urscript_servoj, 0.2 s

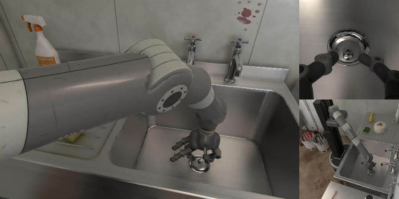R joints 43 89 18 50 -36 48 -128, 637 -396 39, 7 0 -100, 0 100 0, 35, tips 0 -31 176, 30 112 167, 0 27 177, -30 112 167. Torso joints 832. Camera 66 -318 734, 79 19 -58, 22 -97 -1
servoj([0.7591, 1.5523, 0.3148, 0.8669, -0.6334, 0.8330, -2.2345])
rq_move(196)
set_thumb([0.000, -0.031, 0.176])
set_index([0.030, 0.112, 0.167])
set_middle([0.000, 0.027, 0.177])
set_ring([-0.030, 0.112, 0.167])
set_torso([0.832])

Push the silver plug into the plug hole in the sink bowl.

servoj([0.7662, 1.5012, 0.3136, 0.9241, -0.6316, 0.8288, -2.2232])
rq_move(177)
set_thumb([0.000, -0.038, 0.176])
set_index([0.030, 0.124, 0.158])
set_middle([0.000, 0.036, 0.178])
set_ring([-0.030, 0.124, 0.158])
